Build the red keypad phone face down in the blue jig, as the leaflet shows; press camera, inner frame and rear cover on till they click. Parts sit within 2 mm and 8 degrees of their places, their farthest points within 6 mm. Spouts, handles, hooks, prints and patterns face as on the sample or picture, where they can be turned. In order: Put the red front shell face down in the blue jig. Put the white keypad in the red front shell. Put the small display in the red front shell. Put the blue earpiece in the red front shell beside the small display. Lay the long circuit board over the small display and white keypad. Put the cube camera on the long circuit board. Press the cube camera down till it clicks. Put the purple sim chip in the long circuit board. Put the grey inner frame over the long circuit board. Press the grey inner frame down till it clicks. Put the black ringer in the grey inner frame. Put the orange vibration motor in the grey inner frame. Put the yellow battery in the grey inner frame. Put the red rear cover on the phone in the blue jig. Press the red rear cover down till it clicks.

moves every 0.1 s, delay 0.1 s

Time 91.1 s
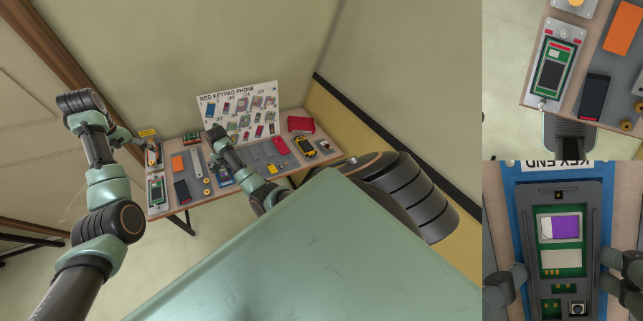C555 R475674361500600500406500466056t500463645i512536646m488536646e522621296 L400621338500600500582500557126t500575645i512426647m488426647e432590270 E465555

hold
Rt500503500i500497500m500497500
Rt500499500i500500501m500500501
Rt500499500i500502500m500502500
Rt500498500i500503500m500503500
Rt500497500i500504500m500504500
Rt500497500i500504500m500504500
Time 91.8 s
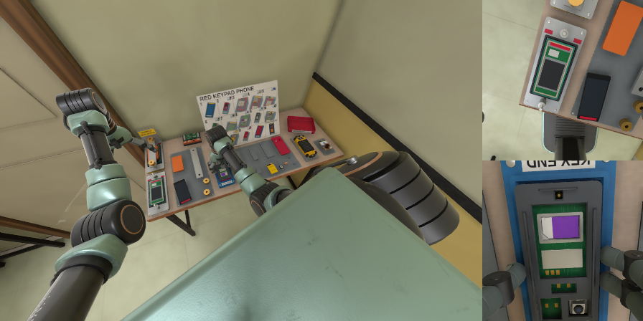C555 R476674361500600500406500466060t500461645i512538646m488538647e522621296 L400621338500600500582500557126t500575645i512426647m488426647e431590270 E465555

Ri500504500m500504500
hold
Rt500499500i500503500m500503500
Ri500502500
R500497499i500499500m500501500
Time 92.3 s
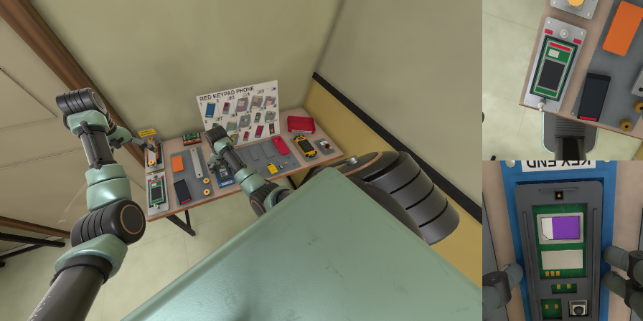C555 R476674361500600500406500466066t500458645i512542646m488542646e522621296 L400621338500600500582500557126t500575645i512426647m488426647e432590270 E465555

R500493499i500499500
R500490499m500499500
R500488499
R500489499
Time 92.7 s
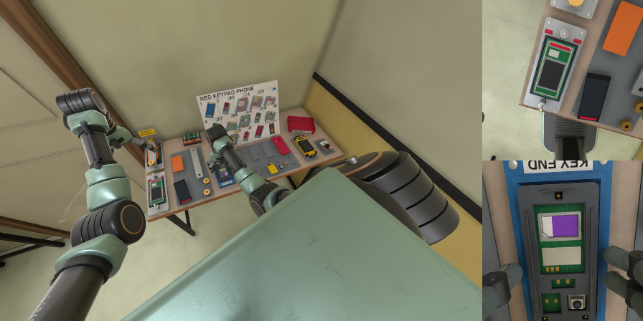C555 R475672361500600500406500466067t500458645i512541646m488542646e522621296 L400621338500600500582500557126t500575645i512426647m488426647e432590270 E465555

hold
hold
hold
Rt500508500i500492500m500492500
Rt500512500i500488500m500488500
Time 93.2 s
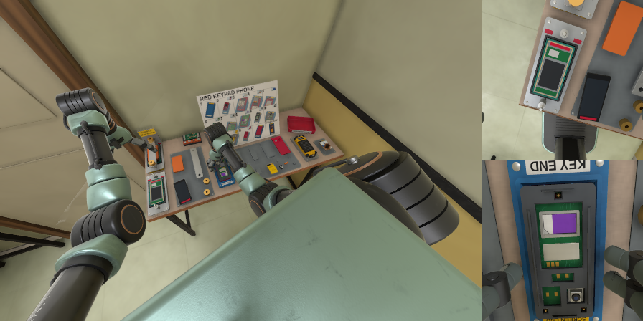C555 R475670361500600500406500466066t500458645i512541646m488541646e521621296 L400621338500600500582500557126t500575645i512426647m488426647e432590270 E465555

Rt500512500i500488500m500488500
Rm500493500
Rt500506499i500495499m500495499
Rt500503500i500497500m500497500
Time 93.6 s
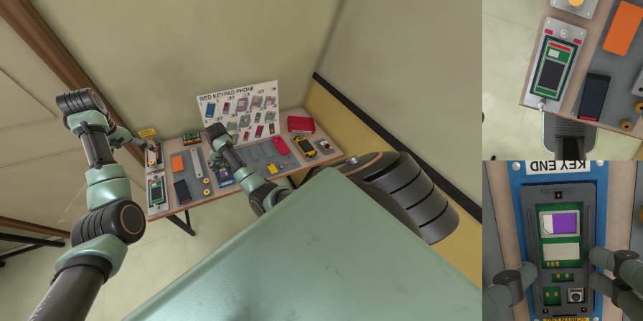C555 R475670361500600500406500466041t500471645i512529646m488529647e522621296 L400621338500600500582500557126t500575645i512426647m488426647e432590270 E465555

Rt500505499i500497499m500496499
Rt500513497i500490498m500490498
Rt500501500i500499500m500499500
Rt500507498i500494499m500494499
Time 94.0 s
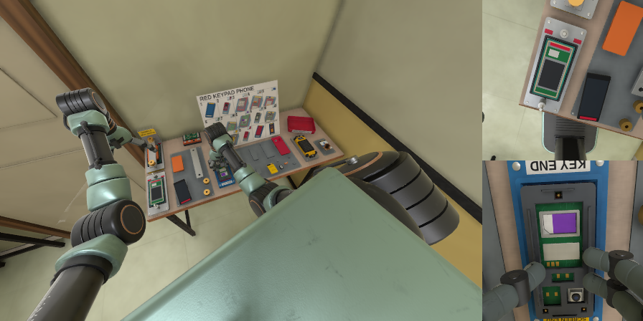C555 R475670361500600500406500466026t500480644i512523645m488522645e522621296 L400621338500600500582500557126t500575645i512426647m488426647e432590270 E465555

R501499499t500494502i500503502m500503502
Ri500502501m500502501
hold
hold
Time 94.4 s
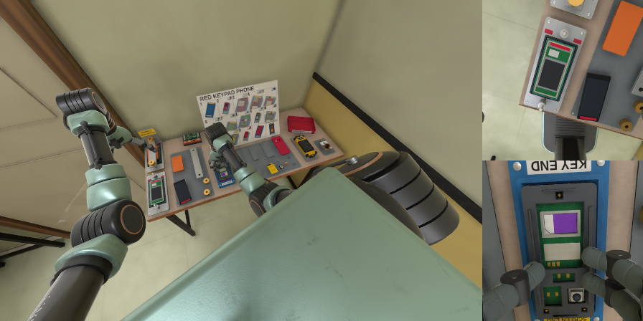C555 R476670361500600500406500466031t500476645i512524646m488524646e522621296 L400621338500600500582500557126t500575645i512426647m488426647e432590270 E465555

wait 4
R501501498
R501504498
R501507499
R500507499
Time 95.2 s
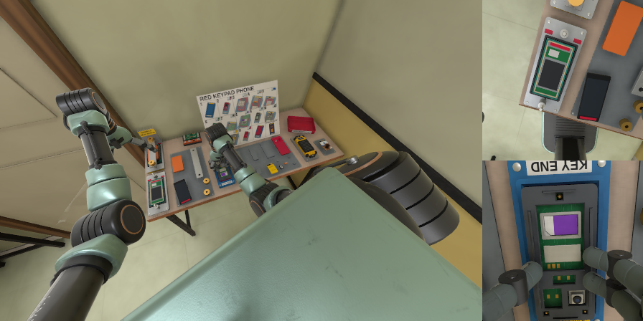C555 R476670360500600500406500466033t500475645i512524646m488524646e522621296 L400621338500600500582500557126t500575645i512426647m488426647e432590270 E465555

R500508499499500500500i500501501
R500510499m500502501
R501511499
Ri500503502m500503502
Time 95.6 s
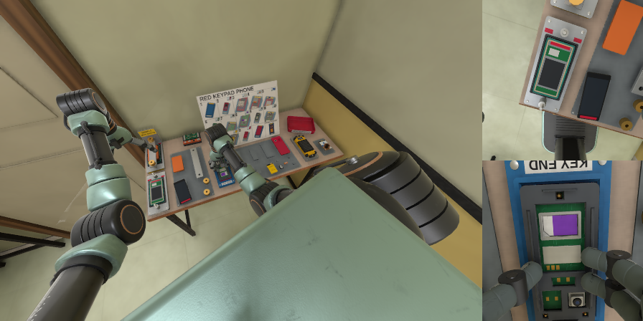C555 R475672362500600500406500466031t500474645i512523646m488523646e522621298 L400621338500600500582500557126t500575645i512426647m488426647e431590271 E465555

hold
Ri500504502m500504502
hold
R501509498t500497501i500506502m500507502
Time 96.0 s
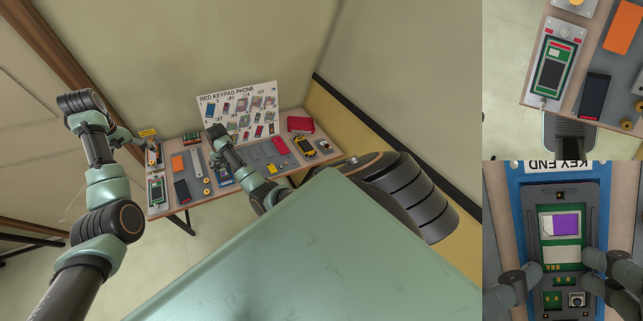C555 R475672362500600500406500466031t500475645i512523646m488523646e521621298 L400621339500600500582500557126t500575645i512426647m488426647e431590271 E465555

R501506498i500507502
R501502498t500496501i500508502m500508502
R501498498t500496501i500508502m500508502
R500493498t500496501i500508502m500508502
R499489497t500499500i500507501m500507501
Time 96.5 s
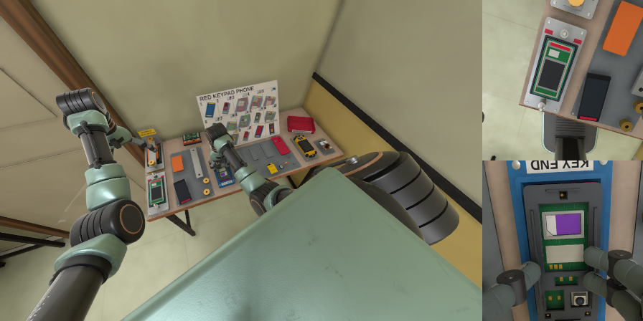C555 R476671361500600500406500466036t500472646i512526647m488525647e522621297 L400621338500600500582500557126t500575645i512426647m488426647e431590270 E465555

R499488497t500501499
R500492498i500498499m500498499
R501496499t500501500i500495499m500495499
hold
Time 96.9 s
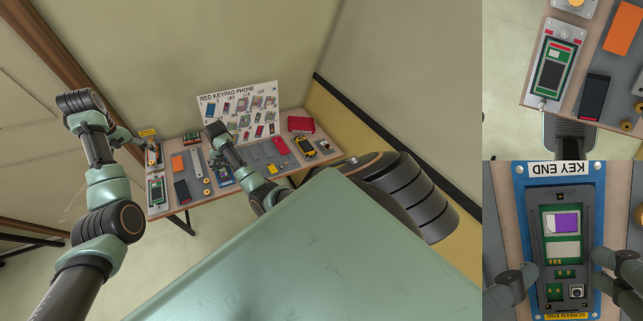C555 R476667360500600500406500466042t500472645i512531648m488531648e522621296 L400621338500600500582500557126t500575645i512426647m488426647e432590270 E465555

hold
R500502500
R499505500t500504499i500496499m500496499
R499505499t500501500i500499500m500499500
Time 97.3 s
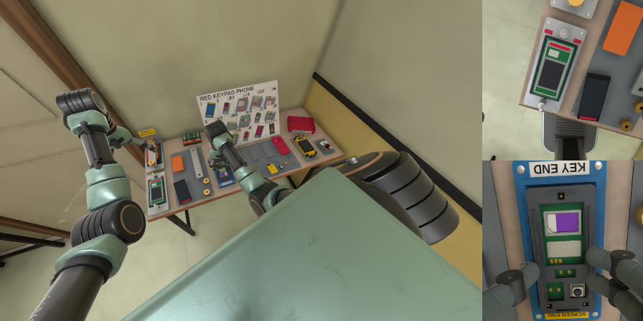C555 R476668360500600500406500466038t500472646i512527647m488527647e522621296 L400621338500600500582500557126t500575645i512426647m488426647e432590270 E465555

R499504499t500504499i500496499m500496499
R500506499t500500501i500499500m500499500
R500507499
R501508499t500499500
